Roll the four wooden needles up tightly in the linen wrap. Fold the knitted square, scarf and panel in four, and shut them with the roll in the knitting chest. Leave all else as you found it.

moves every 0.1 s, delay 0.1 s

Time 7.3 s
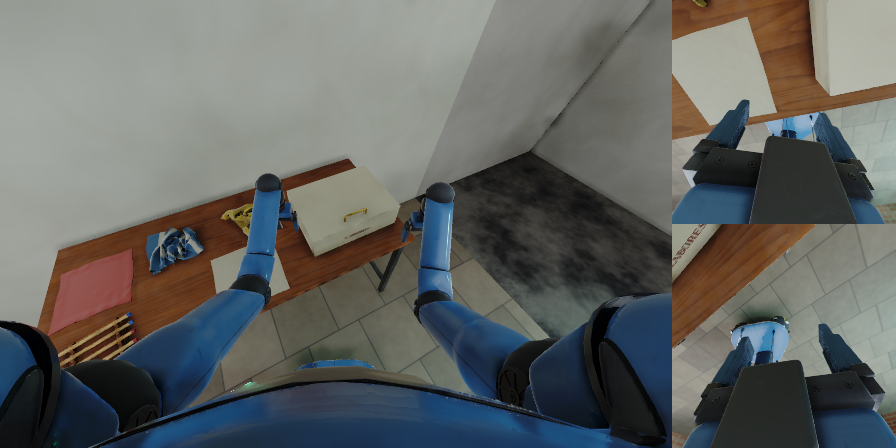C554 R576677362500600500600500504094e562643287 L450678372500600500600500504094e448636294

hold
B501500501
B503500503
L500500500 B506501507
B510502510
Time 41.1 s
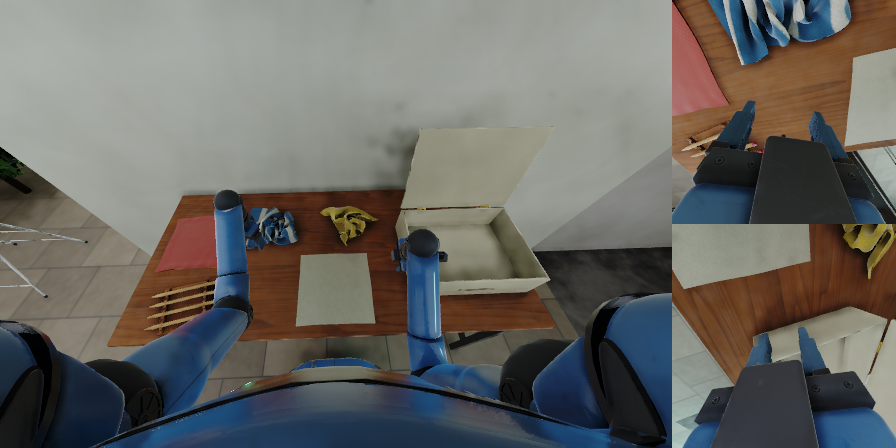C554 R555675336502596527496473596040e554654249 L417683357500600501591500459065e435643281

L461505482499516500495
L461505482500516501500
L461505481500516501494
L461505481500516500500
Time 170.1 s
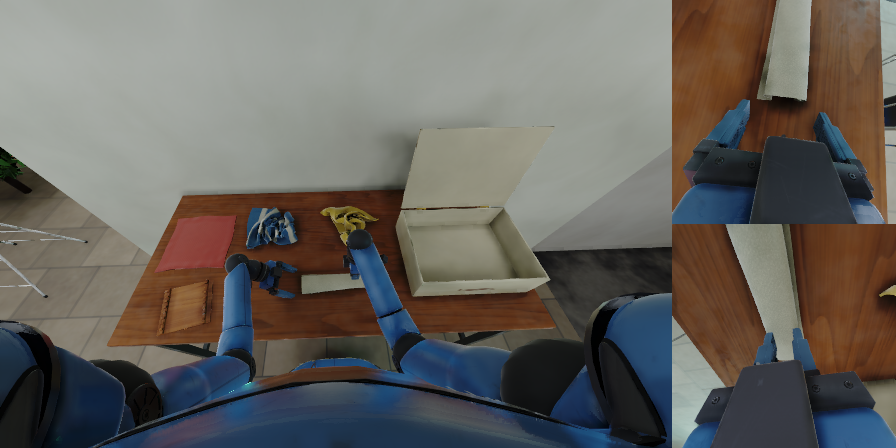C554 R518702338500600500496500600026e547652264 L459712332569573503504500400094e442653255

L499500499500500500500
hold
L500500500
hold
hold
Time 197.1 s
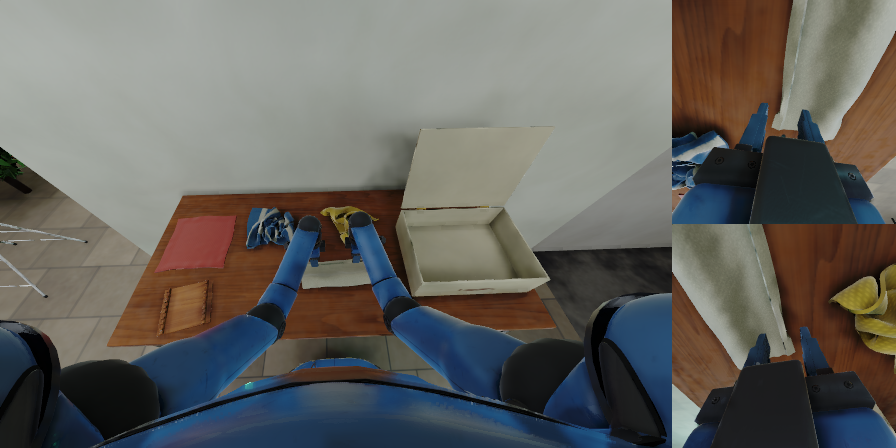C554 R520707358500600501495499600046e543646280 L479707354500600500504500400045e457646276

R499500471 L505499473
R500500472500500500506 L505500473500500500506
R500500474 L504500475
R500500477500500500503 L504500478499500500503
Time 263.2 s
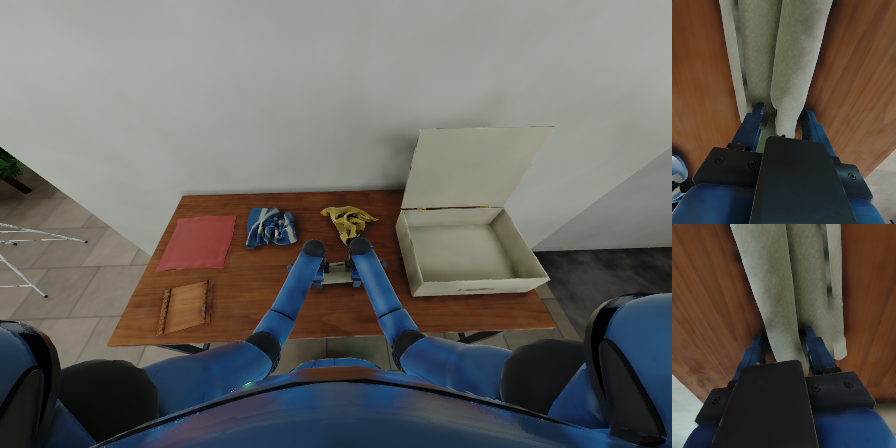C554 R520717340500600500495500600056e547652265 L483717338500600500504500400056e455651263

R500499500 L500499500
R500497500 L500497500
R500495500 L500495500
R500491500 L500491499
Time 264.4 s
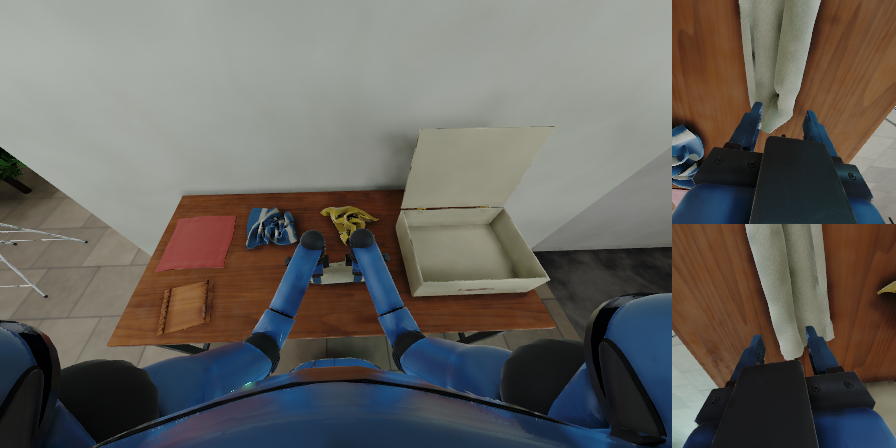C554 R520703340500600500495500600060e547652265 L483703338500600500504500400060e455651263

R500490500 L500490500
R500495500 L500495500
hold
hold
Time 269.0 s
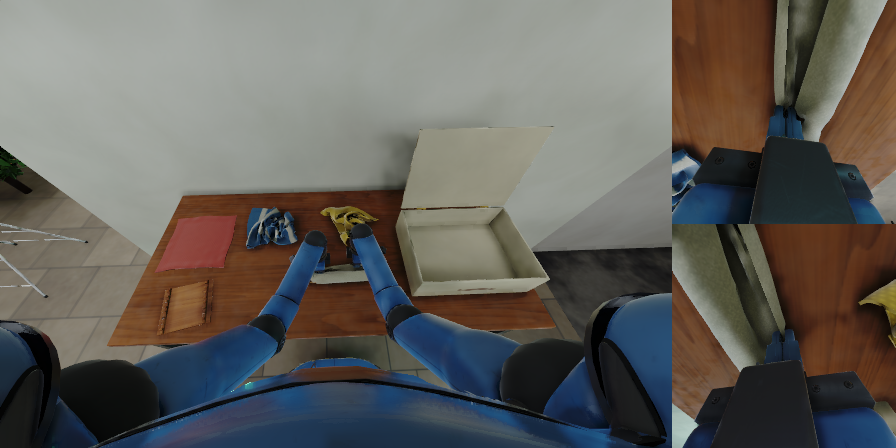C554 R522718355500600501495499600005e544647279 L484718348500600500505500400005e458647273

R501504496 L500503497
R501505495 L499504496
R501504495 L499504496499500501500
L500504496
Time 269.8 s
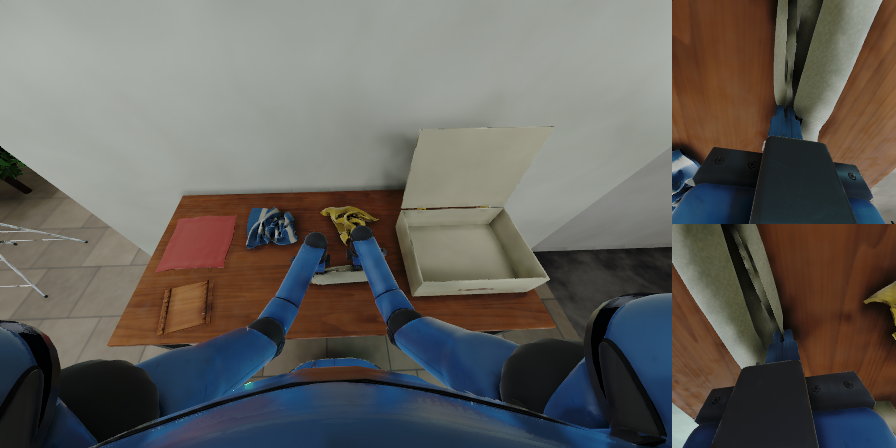C554 R522718354500600501495499600003e545648277 L484718347500600501504501400003e458648272

hold
hold
hold
hold
R501498497 L499498498
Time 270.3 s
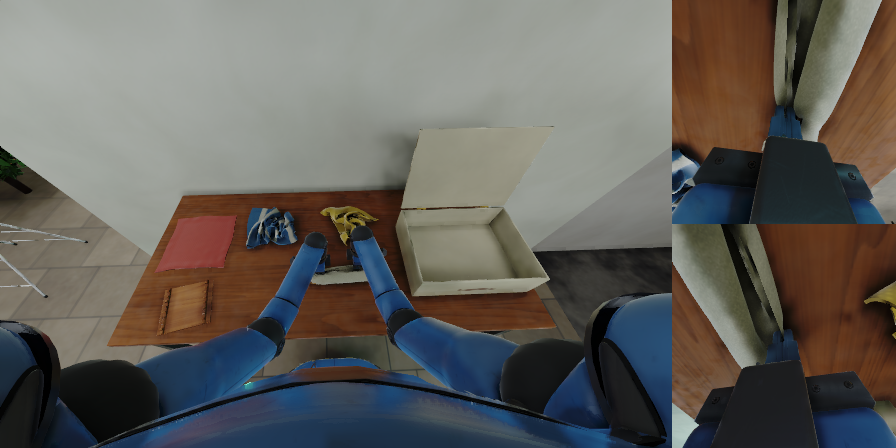C554 R522718354500600501495499600003e545648277 L484718347500600501504501400003e458648272

R501493497 L499493497500500500500
R501487497500501500500 L500486498501500500500
R501482497501501500500 L500482497501500500500
R501479495502500500500 L500480495502500500500
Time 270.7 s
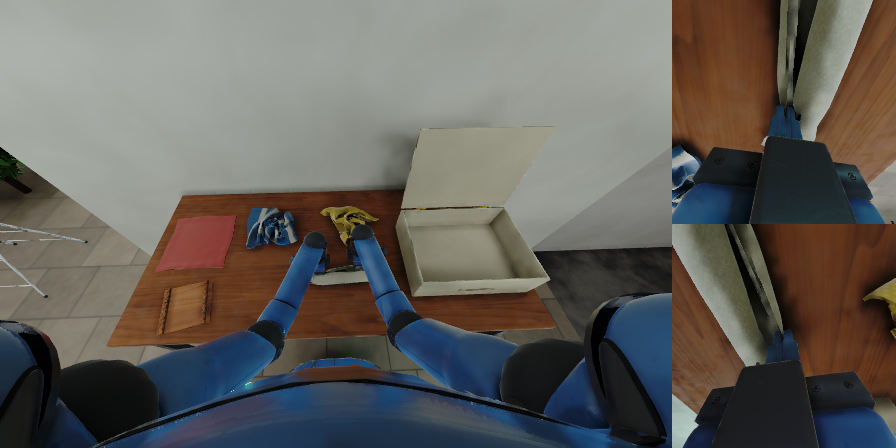C554 R522714352499600501496499600003e545648274 L484714345500600501504501400003e457649269

R501478492502500500500 L500479493
R501478489502500499500 L500479492502500501500
R501479489 L500480490
R502482487501500500500 L500482488501500500500
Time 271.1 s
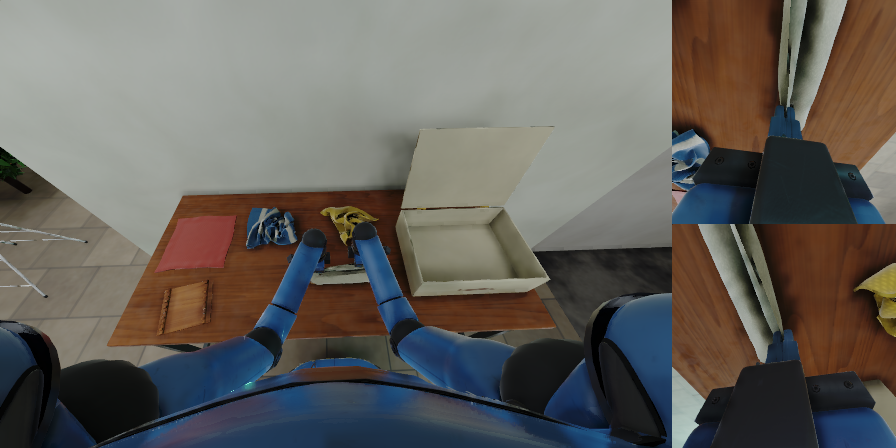C554 R523704349500600504496496600003e546650269 L484705342500600504504504400003e456650264

R502483485502500500500 L501484487502500500500
R502485482502500500500 L501486485
R502487481502500500500 L500487484502500501500
R502490480 L501489483
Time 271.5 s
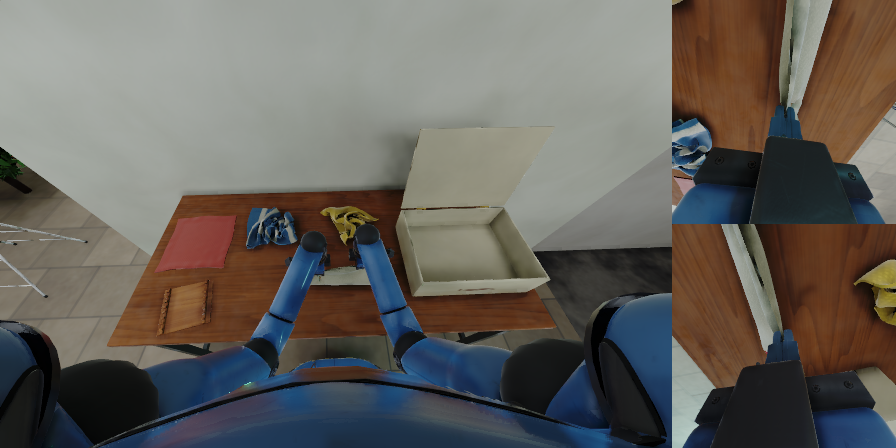C554 R523698343499600507496493600003e548652264 L484698337500600507504507400003e455652260

R501492480502500500500 L501492482501500500500
R501494479 L500494482502500500500
R502496478501500500500 L501496482502500500500
R502499478502500500500 L501499482502500500500
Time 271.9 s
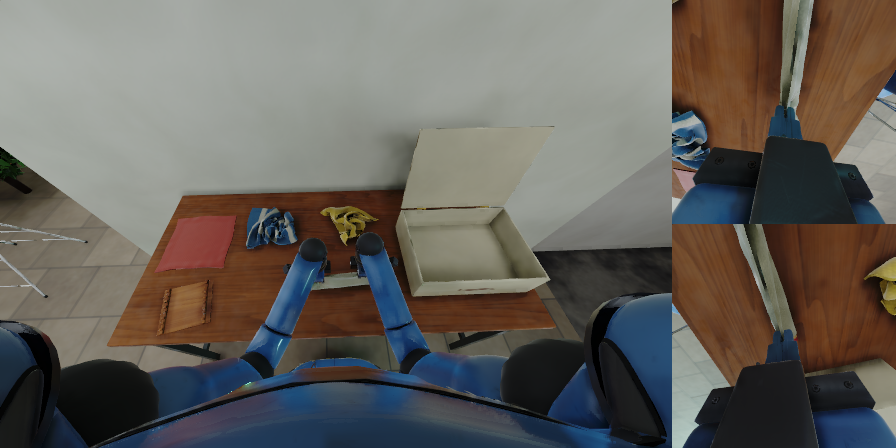C554 R524694333499600510496490599003e551654252 L485694328500599510504510401003e452653251

R502501479502500500500 L501501482
R502504479502500500500 L501504481502500500500
R502506479502500500500 L500506482
R501509480502500500500 L500508483502500500500
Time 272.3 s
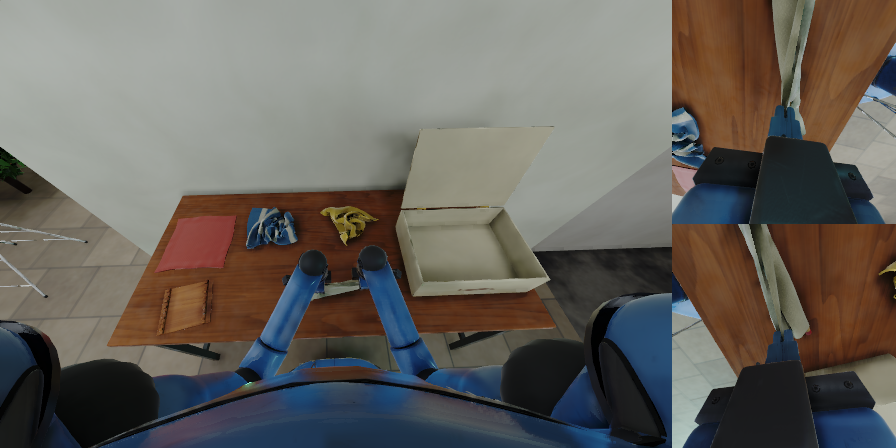C554 R525695323499599513496487599003e555654242 L485695320500599513504513401003e449654243

R501511481 L501510484502500501500
R502513483502500500500 L501513485502499501500
R502515484502500500500 L501515486502500500500
R502517485502500500500 L500516488502500500500
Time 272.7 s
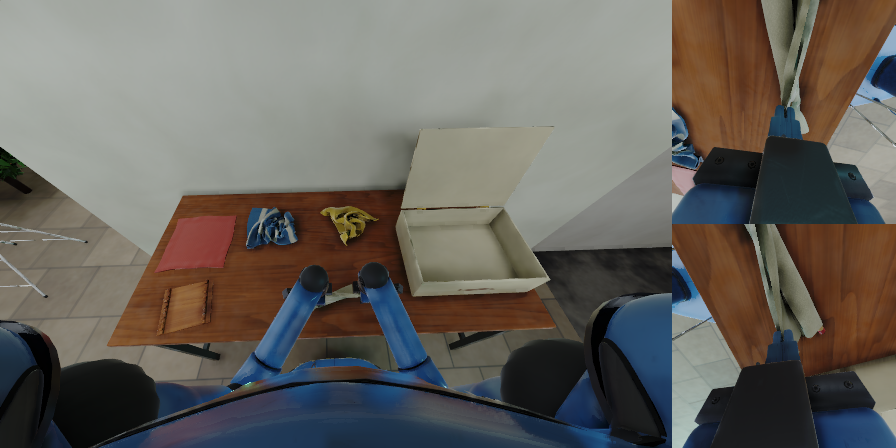C554 R525700315499599515496484599003e559654233 L486700314499599516504516401003e445654236

R502518487502500499500 L500518489502500500500
R501520490502500499500 L500519491502500500500
R501521492502500500500 L500520493502500500500
R501520494502500500500 L500520495
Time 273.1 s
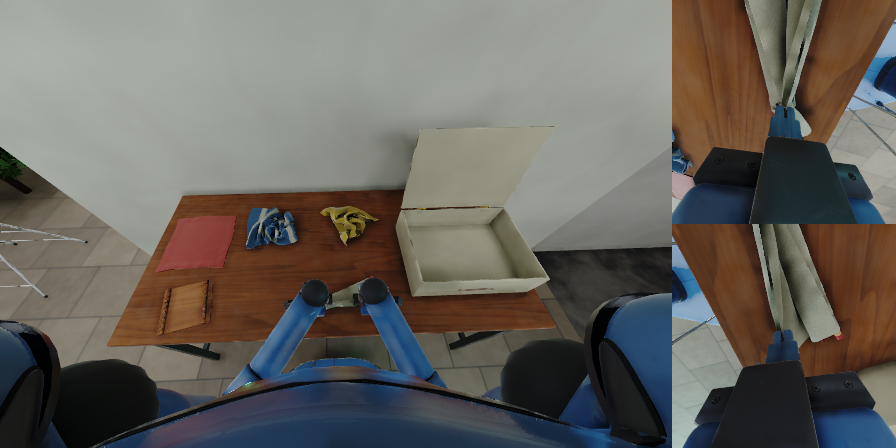C554 R526708310499598518495482598003e563653228 L486708309499598519504519402003e442654232

R501518496 L500518497502500500500
R501515498501500500500 L500514499
R501511500 L499514499
L498514500
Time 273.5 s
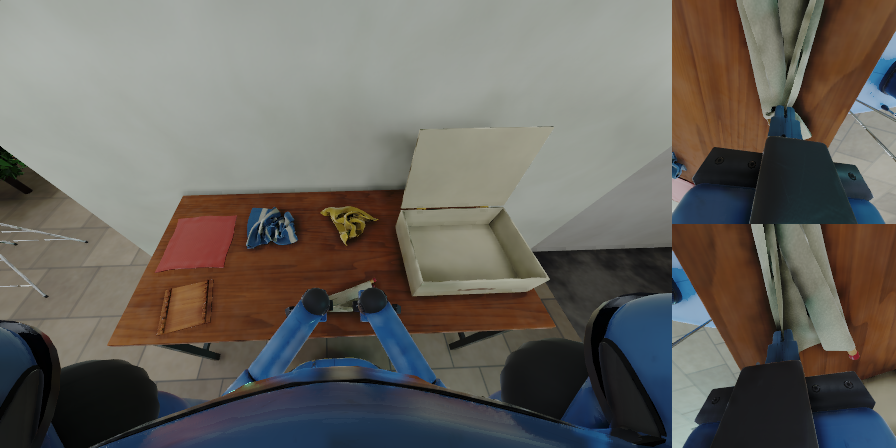C554 R526715309499598520495479598003e563652227 L487712309500598521504521402003e440654232

R500502502500500500500
hold
hold
L499504500
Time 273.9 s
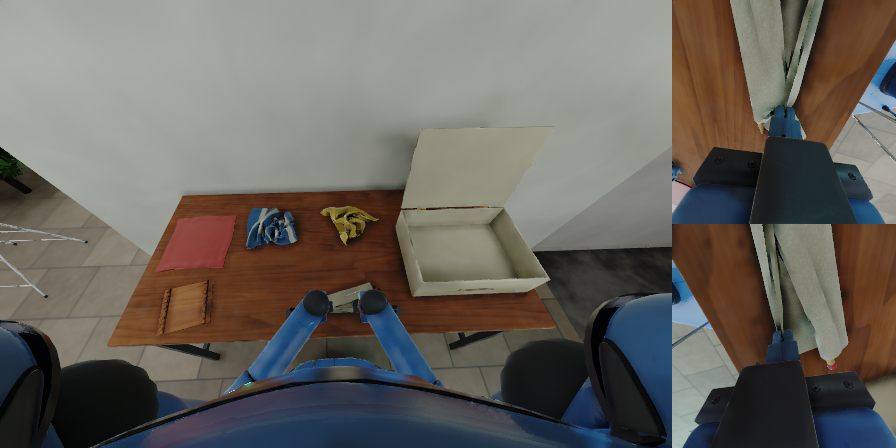C554 R526716308499598521496479598003e564652226 L487715308500598521504521402003e440654230

hold
hold
hold
hold
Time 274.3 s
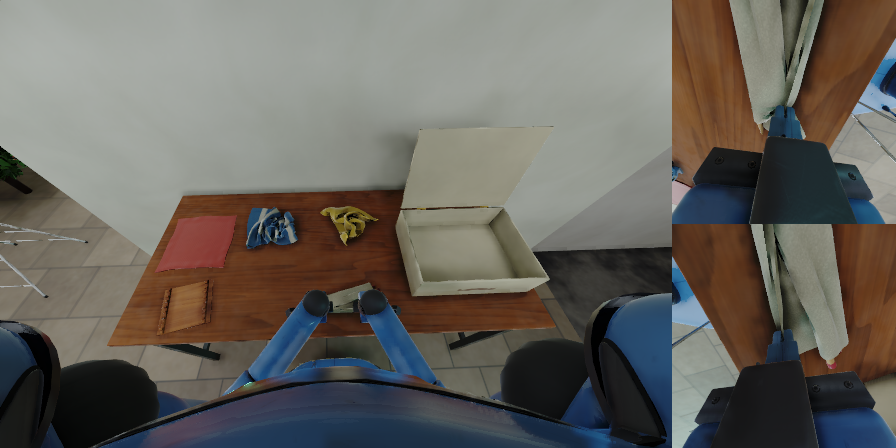C554 R526716309499598521496479598003e564652226 L487715308500598521504521402003e440654231

hold
hold
hold
hold
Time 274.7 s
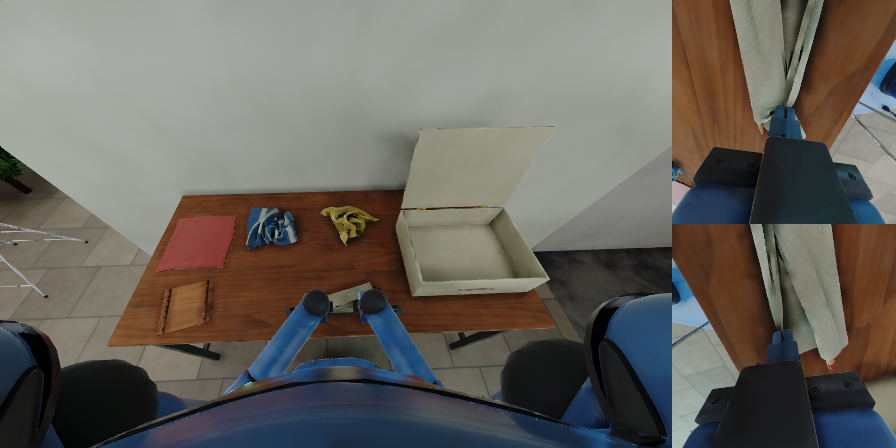C554 R526716309499598521496479598003e564652226 L487715308500598521504521402003e440654231

hold
hold
hold
hold
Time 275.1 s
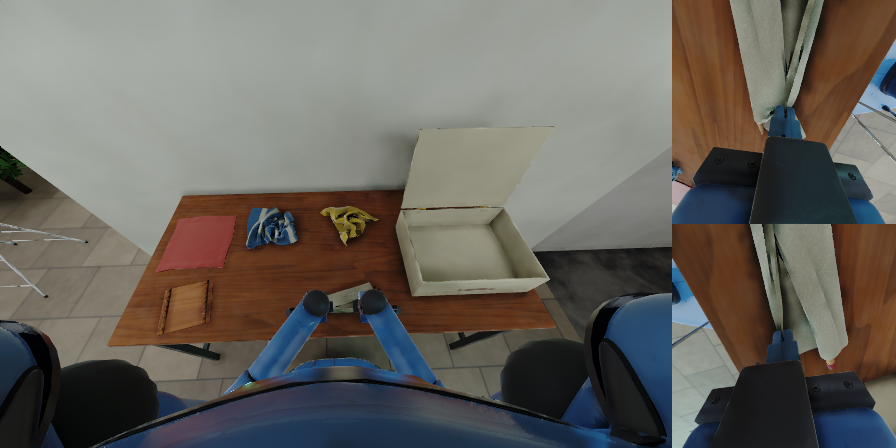C554 R526716309499598521496479598003e564652226 L487715308500598521504521402003e440654231

hold
hold
L499501501
R501500501500500500511 L499499501500500500511
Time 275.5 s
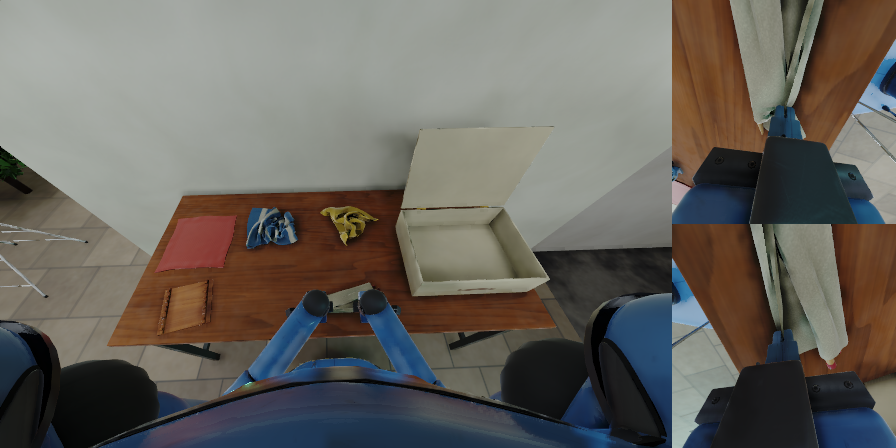C554 R526716309499598521496479598003e564652226 L487714308500598521504521402003e440654231

L499499501
R500500500 L499500500
hold
hold
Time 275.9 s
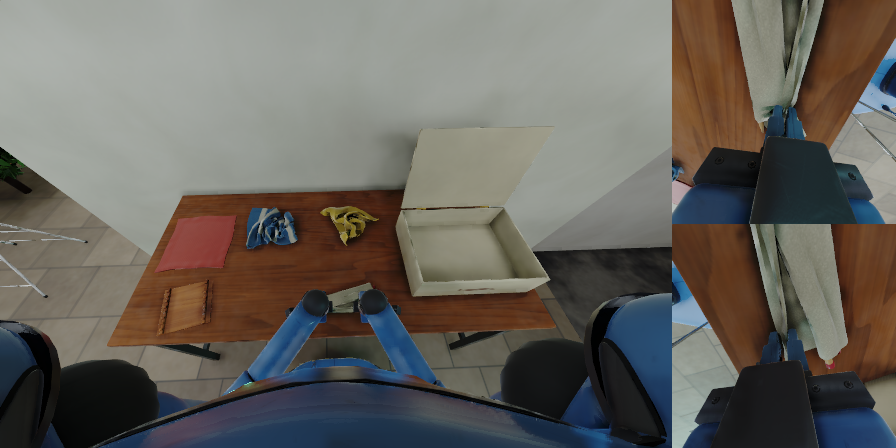C554 R526716308499598521496479598014e564652226 L486714308500598521504521402014e440654230

R500500500
R500500500500500500504 L500500501500500500504
hold
L500500500
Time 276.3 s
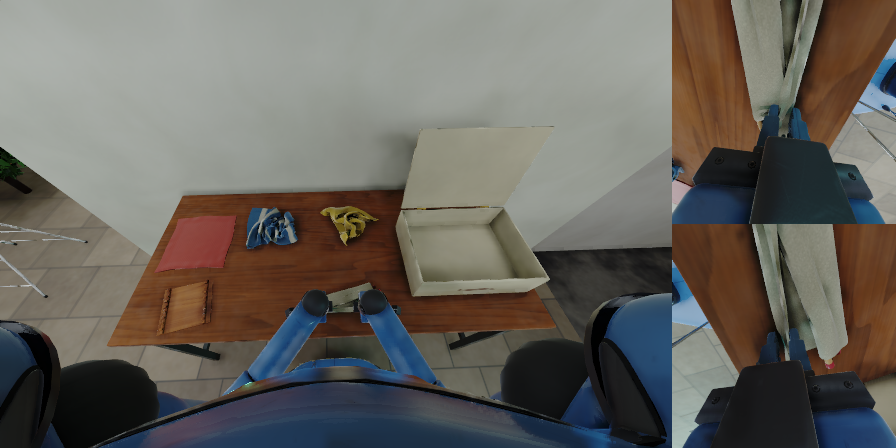C554 R526716308499598521496479598018e564652226 L486714308500598521504521402018e440654230

R500497500 L500497499
R500494499 L500494499
R500489498 L500490498
R500486499500500500504 L500486498500500500507
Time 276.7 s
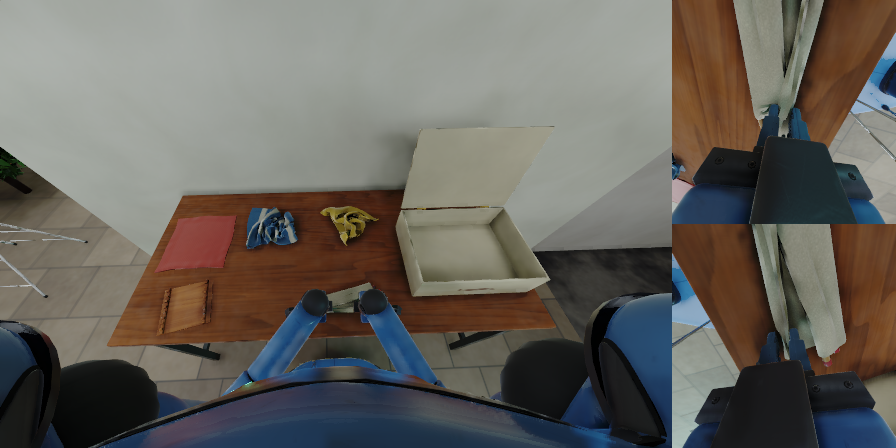C554 R526714308499598521496479598018e564652225 L486712308500598521504521402018e440654230

R503486503500499499500 L496486500499500498500
R506487509499497499511 L490487501499500496521
R509483516498494499500 L484485503498500494500
R511478520497493499515 L481481503497500492516
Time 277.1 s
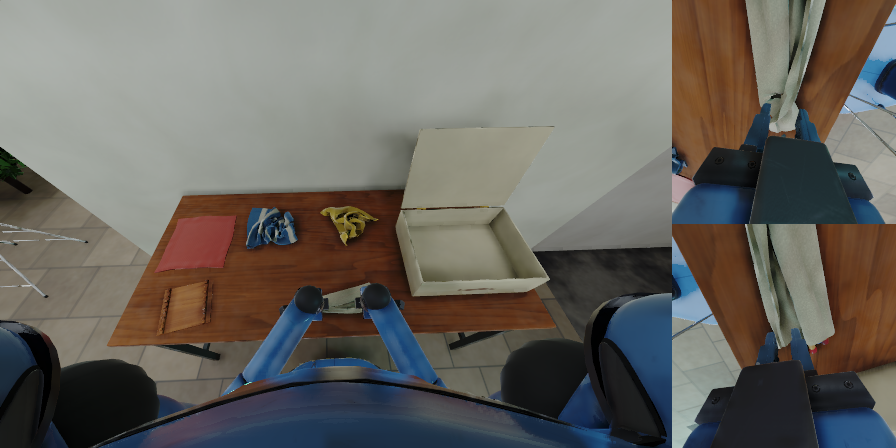C554 R528706312499598519490481598029e561653228 L482705308505598519505519402039e440653227

R512476521497493498500 L479479503497500491500
R512477520497493498503 L479479503498500491507
R510481517497494499500 L483483503498500493500
R508487512498496499500 L488488502499500496500
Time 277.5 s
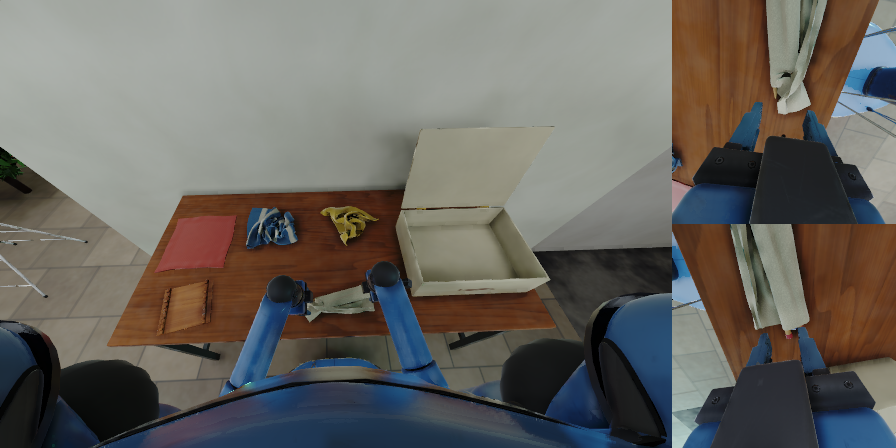C554 R534697320499599515480486597040e556654237 L474696309518597515507514401060e443653224

R504493506 L494494501499500498500
L498498500
hold
hold
R502503501499499500497 L501503500499499501497
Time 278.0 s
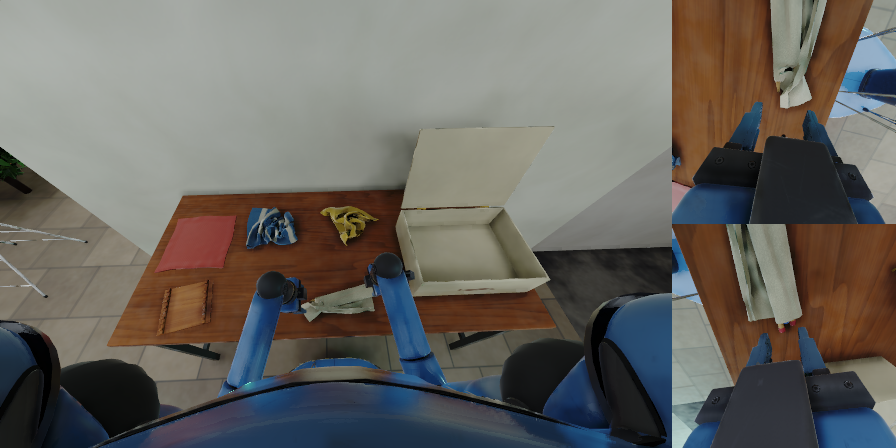C554 R534695322499599514479486597040e556654239 L472695309520597515507513401060e443653224

R504506504498498500491 L502506499498497503491
R506509506496498500500 L503509498496495505500
R508511507495498499484 L503512497495493506484
R510514509495498499500 L504514496494492506500
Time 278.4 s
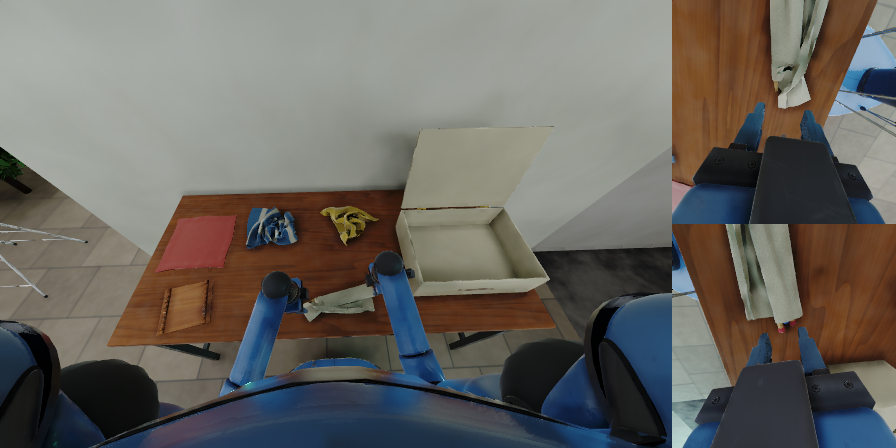C554 R536698324499600509476491597031e555654243 L473698309514598511513509401044e443653227

R510515509495497500494 L504516495493491507493
R509516508495497500500 L504519495493491507500
R508518506496498499500 L504521495494492506500
R505518504497499499500 L502521497496495504500
